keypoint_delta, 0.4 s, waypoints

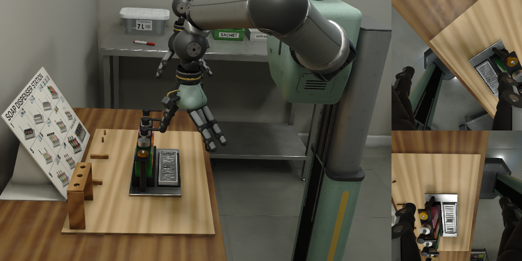R -25 502 1496, 0 100 0, 99 0 14, 126, tips 0 -75 145, 23 102 129, 0 74 147, -23 103 129. L 3 503 1018, 0 100 0, -79 0 61, 126, tips 0 76 145, 23 -102 129, 0 -74 147, -23 -102 130. Base. Camera 764, 3 43 90, 100 -6 0

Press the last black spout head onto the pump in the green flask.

done
